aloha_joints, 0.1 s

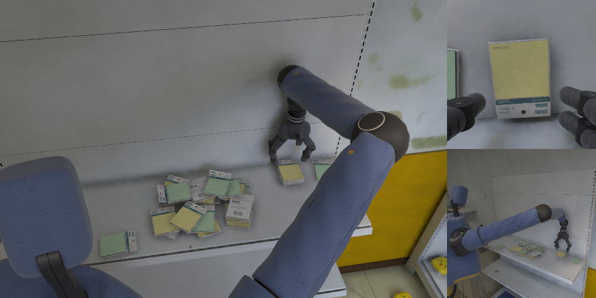R joints 112 22 -122 75 -72 25 29, 937 -187 72, 0 0 -100, -37 93 0, 84, tips 0 -53 177, 15 52 178, -15 55 178. Torso joints 879. Base. Camera -138 -337 1082, 69 27 -67, 35 -94 -1
[1.950, 0.384, -2.133, 1.302, -1.261, 0.441, 0.512, 0.55, 0.000, -0.053, 0.177, 0.015, 0.052, 0.178, -0.015, 0.055, 0.178, 0.879, 0.000, 0.000, 0.000]

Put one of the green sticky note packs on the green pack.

[1.967, 0.391, -2.101, 1.360, -1.282, 0.429, 0.584, 0.56, 0.000, -0.055, 0.177, 0.015, 0.053, 0.178, -0.015, 0.054, 0.178, 0.878, 0.000, 0.000, 0.000]
